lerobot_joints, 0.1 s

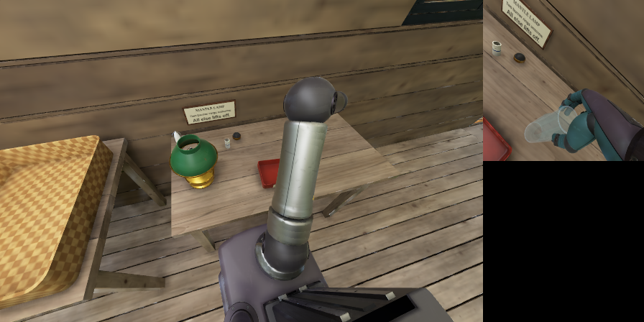R joints 25 38 -30 82 62 55 -85, 539 -334 185, 0 0 -100, 100 9 0, 43, tips 14 16 124, 23 74 125, 6 73 126, -10 43 56, -22 42 51. Torso joints 590. Base. Head -17 52. Camera 14 130 729, 59 -18 -79, -29 -96 0
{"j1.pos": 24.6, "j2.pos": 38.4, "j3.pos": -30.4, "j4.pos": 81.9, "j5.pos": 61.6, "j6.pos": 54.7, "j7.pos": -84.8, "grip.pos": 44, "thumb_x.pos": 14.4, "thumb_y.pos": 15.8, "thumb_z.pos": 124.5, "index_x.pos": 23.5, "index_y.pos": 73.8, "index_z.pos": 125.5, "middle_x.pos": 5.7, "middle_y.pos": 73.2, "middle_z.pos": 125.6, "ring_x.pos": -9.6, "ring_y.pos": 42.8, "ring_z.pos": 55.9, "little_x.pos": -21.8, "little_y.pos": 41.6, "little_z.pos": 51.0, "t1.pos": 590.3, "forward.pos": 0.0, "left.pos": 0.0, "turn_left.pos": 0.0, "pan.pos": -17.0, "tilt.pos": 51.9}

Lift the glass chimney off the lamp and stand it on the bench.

{"j1.pos": 24.6, "j2.pos": 38.4, "j3.pos": -30.3, "j4.pos": 81.9, "j5.pos": 61.6, "j6.pos": 54.7, "j7.pos": -84.8, "grip.pos": 31, "thumb_x.pos": 15.3, "thumb_y.pos": 15.8, "thumb_z.pos": 124.5, "index_x.pos": 23.5, "index_y.pos": 73.8, "index_z.pos": 126.5, "middle_x.pos": 5.7, "middle_y.pos": 72.2, "middle_z.pos": 125.6, "ring_x.pos": -10.1, "ring_y.pos": 42.3, "ring_z.pos": 56.0, "little_x.pos": -21.4, "little_y.pos": 41.3, "little_z.pos": 51.3, "t1.pos": 590.2, "forward.pos": 0.0, "left.pos": 0.0, "turn_left.pos": 0.0, "pan.pos": -16.9, "tilt.pos": 51.8}
